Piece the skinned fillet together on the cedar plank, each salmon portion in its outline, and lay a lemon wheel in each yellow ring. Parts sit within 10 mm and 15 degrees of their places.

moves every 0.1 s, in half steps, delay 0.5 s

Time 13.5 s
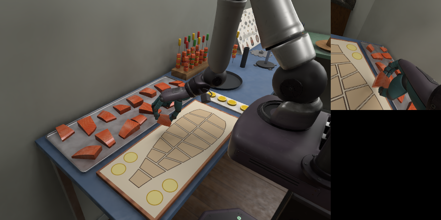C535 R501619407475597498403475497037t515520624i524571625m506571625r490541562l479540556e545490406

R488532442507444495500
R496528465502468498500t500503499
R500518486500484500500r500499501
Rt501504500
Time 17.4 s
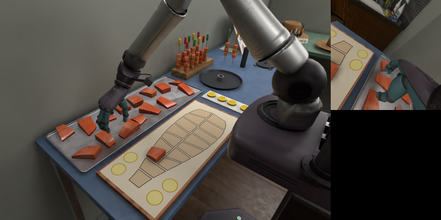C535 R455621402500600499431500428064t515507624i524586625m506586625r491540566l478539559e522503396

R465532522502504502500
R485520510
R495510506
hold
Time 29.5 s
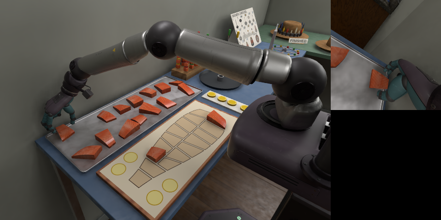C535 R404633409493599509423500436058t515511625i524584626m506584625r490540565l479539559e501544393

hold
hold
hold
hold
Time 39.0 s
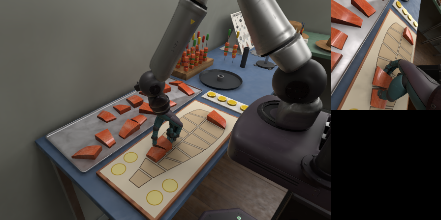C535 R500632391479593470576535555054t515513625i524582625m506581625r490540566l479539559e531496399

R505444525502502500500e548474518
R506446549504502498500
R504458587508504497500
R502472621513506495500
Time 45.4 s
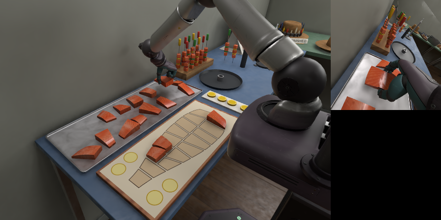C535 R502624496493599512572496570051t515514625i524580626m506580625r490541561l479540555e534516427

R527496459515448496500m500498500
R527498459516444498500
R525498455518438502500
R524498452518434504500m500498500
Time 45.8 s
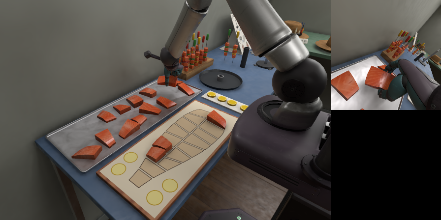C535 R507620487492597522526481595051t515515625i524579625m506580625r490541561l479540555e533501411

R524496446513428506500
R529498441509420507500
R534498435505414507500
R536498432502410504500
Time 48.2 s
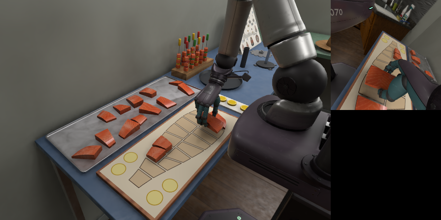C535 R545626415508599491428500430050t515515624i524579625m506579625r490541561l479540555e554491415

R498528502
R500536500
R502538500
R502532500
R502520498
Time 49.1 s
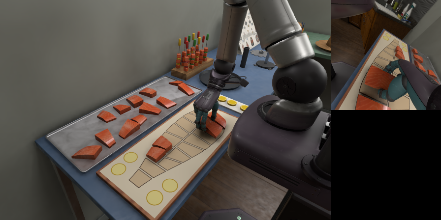C535 R544632415509599491428500430050t515515624i524579625m506579625r490541561l479540555e551496420

hold
R502496498502500498500t500502500i500500501m500500499r500500501l500500501
R502490496514498485500t500497500i500504501m500504500r499500502l501499502
R503484494527496471500t500493500i500506500m500506500l500499504
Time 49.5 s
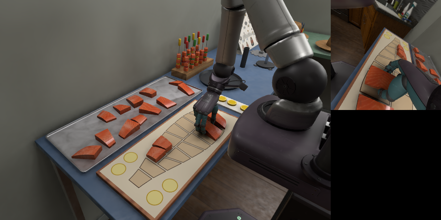C535 R544635415508599491428500430050t515515624i524579625m506579625r490541561l479540555e550498423

R504482496539492462500t500493500i500505499m500505500r500500502
R510482501541492460500i500503500r500500502l500500502
R515486512531494471500t500498500m500501500r500500502
R518492518
R516496518r500499501
Ri499499500r500499501
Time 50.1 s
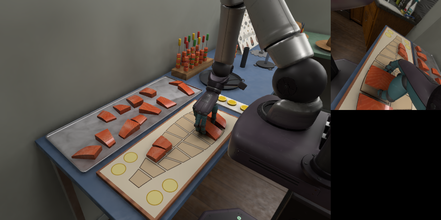C535 R545634415515599498429509430056t515512624i524583626m506583625r490541563l479539557e548495417

hold
hold
hold
R500480498e514484483
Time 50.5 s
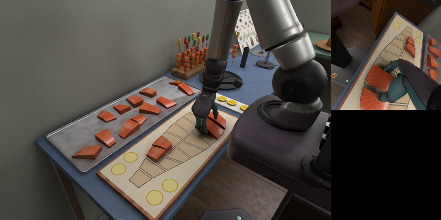C535 R547631417532593517436535432065t515508624i524587626m507587625r490541565l478539559e543490404

R500460500i500498499
R496446518498502504500
R491448545497504506500
R482462589495508509500i500501500
R476476624492510513500
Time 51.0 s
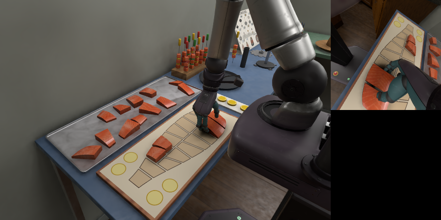C535 R548631418533593517436535432065t515507624i523587626m507586625r490540566l478539559e543490404

R473488648490512517500
R470494658492512519500
R469498662492514521500e505560599
R469498662494514521500
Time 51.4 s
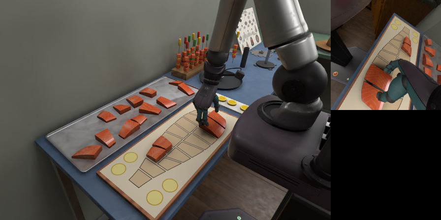C535 R547624421531594517435534432064t515507624i523585625m507586625r490540566l478539559e547486399

R471500662494514521500
R469500662494514521500
R470504660494514521500
R470510654496514522500
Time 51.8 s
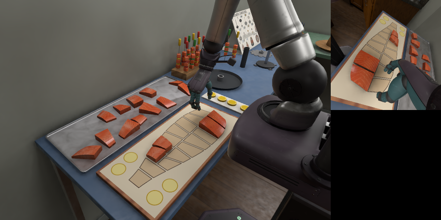C535 R542621443524596510428525435064t515507624i523585625m507586625r490540566l478539559e546491410

R475522634498512520500
R480532608498510516500
R486536571
R489534539499504506500
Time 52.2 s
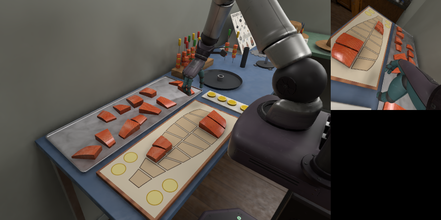C535 R536621470513599504421513441064t515507624i523585625m507586625r490540566l478539559e548503426

R494522515
hold
hold
hold
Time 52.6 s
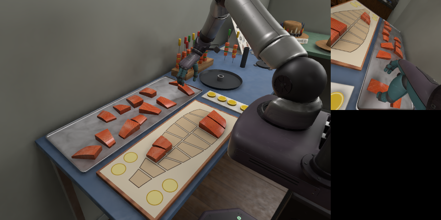C535 R531624493503600500416502446064t515507624i523585625m507586625r490540566l478539559e551520440

R500510498502500500500t500506500i500494500m500495500
R500522500
R500534498m500495500e507520511
R500538500i500499501m500499500e507526513
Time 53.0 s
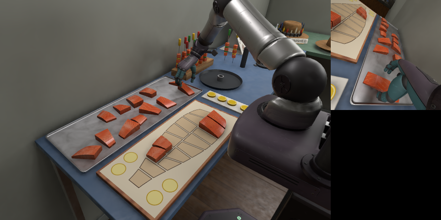C535 R529629498500600499415500448064t515507624i523585625m507586625r490540566l478539559e553527444

R502536498t500506500i500497501m500497500r500500499l501500499
R500530498t500501500i500499500m500499500r501500500l501500500
R500518498t500506499i500496499m500496499r500500499l500500499
R500510498t500499500i500501500m500499500r500500501l500500501
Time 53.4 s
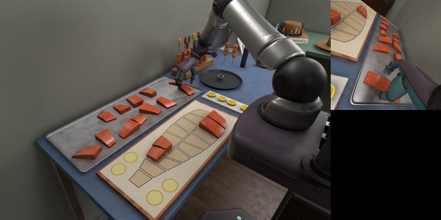C535 R529631498500600500415500448054t515512624i523580625m506582625r490540566l478539559e552527445

hold
hold
hold
Rt500506500i500494500m500494500
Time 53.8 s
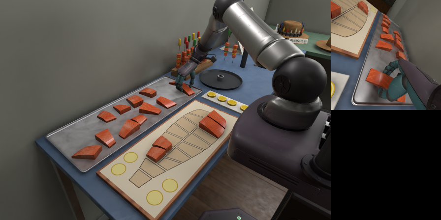C535 R529637498500600500415500448049t515516624i523578625m506580625r490540566l479539559e553531447

Rt500502500i500499500m500499500
Rt500505500i500498500m500498500r500500498l500500498
Rt500504500i500494500m500495500r500500499l500500499
Ri500494500m500495500
Rt500504500i500494500m500495500r500500501l500500501
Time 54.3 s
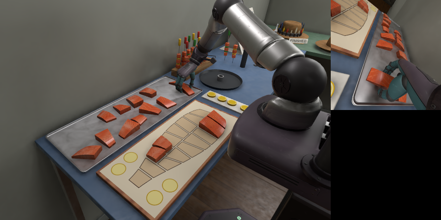C535 R529638498500600500415500448049t515515624i523579626m506578625r490540566l479539560e553532447

Rt500505500i500495500m500494500
hold
Rt500502499i500497499m500498499
Rt500507499i500495499m500496499r500500499l501500499
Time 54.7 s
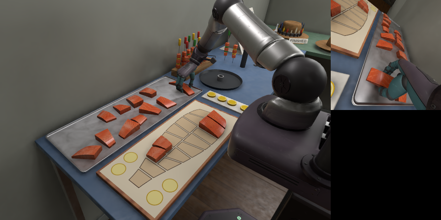C535 R529638498500600500415500448039t515520624i523573626m506574626r490540565l479539559e553532447

Rr500500497l501500497
hold
Rr500500497
Rr500501498l500501498
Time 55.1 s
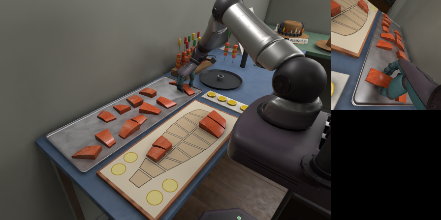C535 R529638498500600500415500448034t515521625i524570626m507570626r490540566l478539560e553532447

R500492498r500501498
R500476498i499496499
R500456496
R502438484t500507499
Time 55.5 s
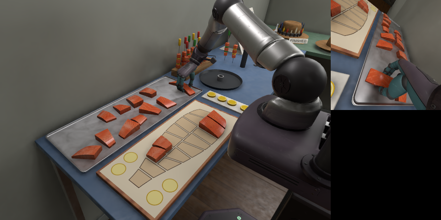C535 R529638498500600500415500448032t515522625i524568626m507569626r490540563l479539557e553532447

R504430464
R506434426500498500500
R509446388500496500500
R510464356500494500500
R510480340500494500500e498404427
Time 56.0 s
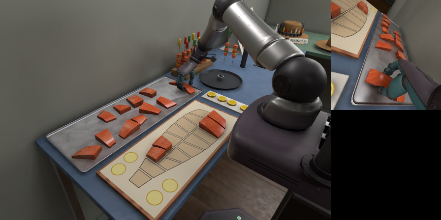C535 R529635499500600500415500448032t515522625i524567626m507569626r490541561l479540555e553530446

R511492334498494500500
R511496332498494500500
R513498332498492500500
R513498330
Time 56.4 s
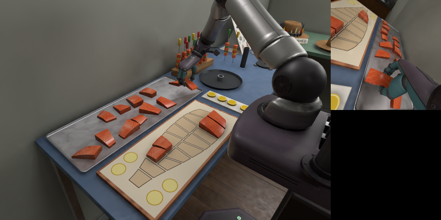C535 R530625489500600501415500447031t515523625i523567625m507569626r490541561l479540555e552517439

R513500332500492500500
R513500332
R513500334498492500500
R512500338498494500500
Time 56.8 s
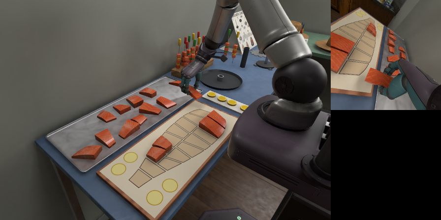C535 R532622463500600501417500444031t515523625i523567625m507569626r490541561l479540555e552502427

R512506356498494500500
R512512379e508486483
R510518417
R506520448500498500500
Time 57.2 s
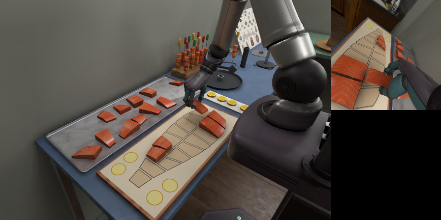C535 R534622435500600501419500441031t515523625i523567625m507569626r490541561l479540555e553492416

R505516474
hold
R502502496
hold
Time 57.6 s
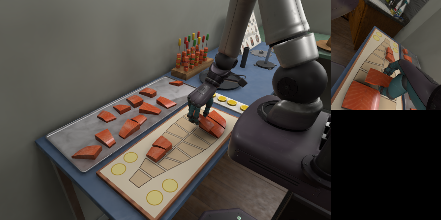C535 R535624410500600500421500438031t515523625i523567625m507569626r490541561l479540555e555487409

hold
hold
hold
R502500502
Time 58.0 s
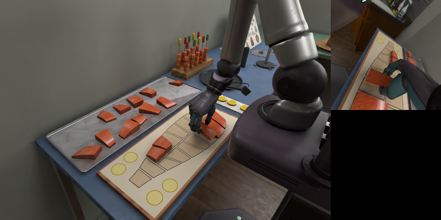C535 R536626404500600501422500438031t515523625i523567625m507569626r490541561l479540555e554488411

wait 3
R500506498500502500500
R498514498
R498526498500502500500
R498536498
R500538498
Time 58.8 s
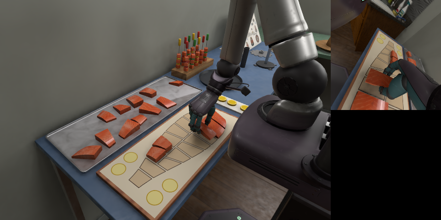C535 R536627404500600500422500438031t515523625i523567625m507569626r490541561l479540555e554488411

R502532498
R502520500
hold
hold
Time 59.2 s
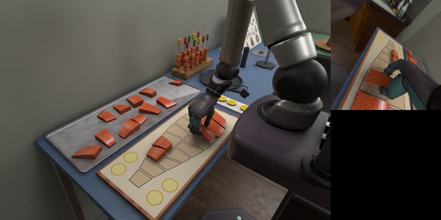C535 R536629404500600500421500439031t515523625i523567625m507569626r490541561l479540555e553490413

hold
R502500500
R504502500502500498500t500503499i500500499m500500499r500500501l500500501
R504498500512498487500t500498499i500506500m500505499r500500502l500499502
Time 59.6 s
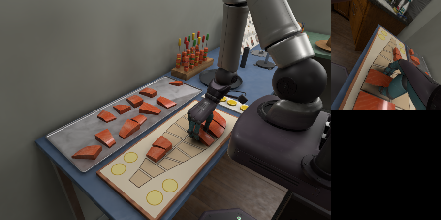C535 R535635404500600500421500439031t515523625i523567625m507569626r490541561l479540555e550495419

R502492498521494474500t500494500i500509500m500508500l500499504
R500488496531490461500t500494500i500509500m500507500r500500502
R502486496535488456500i500507500r500500502
R504488500537490458500
R507490507534492464500i501503500r500500502
R513494514525494477500
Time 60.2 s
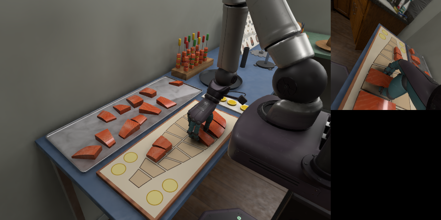C535 R536635404502600502421503439034t515522624i524570625m507571625r490541562l479540556e550495418

R516496518m500499500
R514500516i500500501
R511500509
Ri500499501
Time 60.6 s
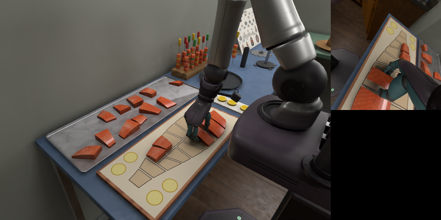C535 R537633404524595521429531437048t515516624i523578625m507578625r490541565l478539559e544488402

Ri500499500
hold
Ri500499500
Rt500497500i500503500m500504500
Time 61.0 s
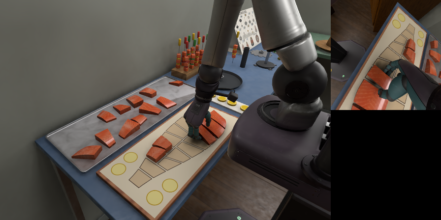C535 R539632407532589531434545439049t515516624i524579625m507578625r490541566l479539559e542487394

R500484500t500494500i500506500m500506500
R498464500i500507500
R485448508498496504500
R469444523495490507500i500501500
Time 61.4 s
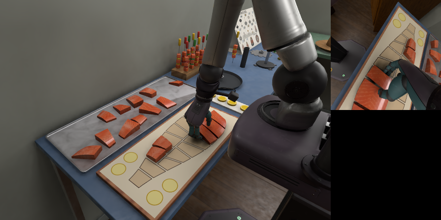C535 R539632407532589531435545439048t515516624i524578626m507578625r490541566l479539559e542487394

R440454549490482513500i500499500
R413468573486472519500
R393482592483468522500
R381492603481464524500e461546576
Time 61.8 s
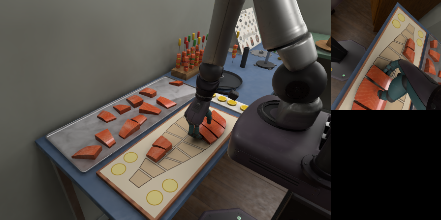C535 R539630408532589531434545439057t514511624i524583626m507583625r490541566l479539559e543485392

R379496607479464526500
R377498607477464526500
R379500605477464526500
R379506603477466524500
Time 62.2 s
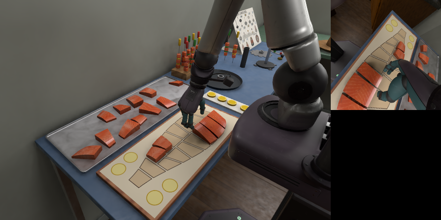C535 R530622414524593530438538432060t515510624i524584626m507583625r490541566l479539559e545483388

R393518592480468520500
R411530578482474516500
R440536553487482511500
R464534532493490507500
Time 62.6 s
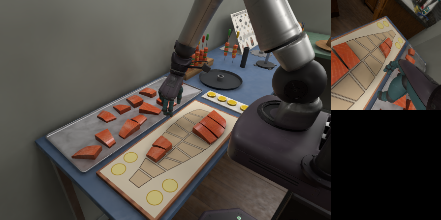C535 R508621431506598521449521416059t515510624i524584626m507584625r490541566l479539559e538492401

R484524514
hold
R500502500500500502500
R500500500
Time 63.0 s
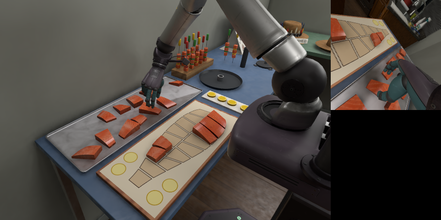C535 R489624446492599508464505407059t515510624i524584626m507584625r490541566l479539559e530508415

hold
hold
R502520498
R502542498e496528518
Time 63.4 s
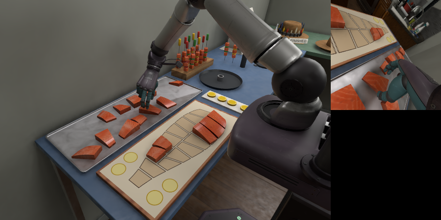C535 R484629450489599504469500405059t515510624i524584626m507584625r490541566l479539559e527516420

R502552498
R502546500
R502530498
hold
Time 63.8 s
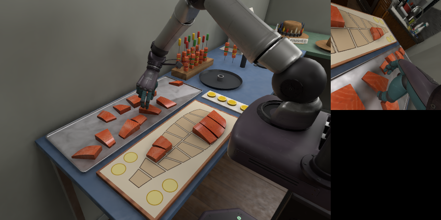C535 R484629450488599504469500405059t515510624i524584626m507584625r490541566l479539559e527516421

hold
R502500500
hold
hold
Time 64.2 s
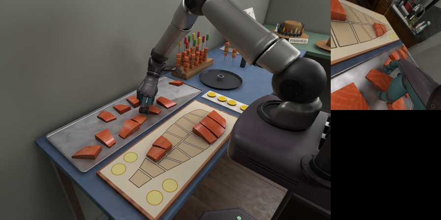C535 R484637450488599504469500405059t515510624i524584626m507584625r490541566l479539559e527521423

Rt500512500i500489500m500488500
hold
Rt500510500i500489500m500493500
Rt501504499i500499499r500500499l500500499
Rt501505499i500500499m499497499r500500497l500500498
Rm499496499l501500497
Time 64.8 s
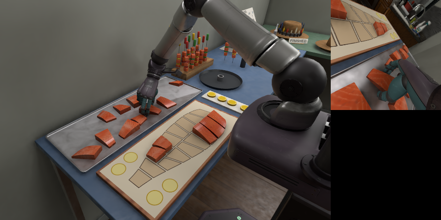C535 R484638450488599504469500405059t515510624i524584626m507583625r490541566l479539559e526522424

Rr500500497
Rr499500497l500501498
hold
R502496500
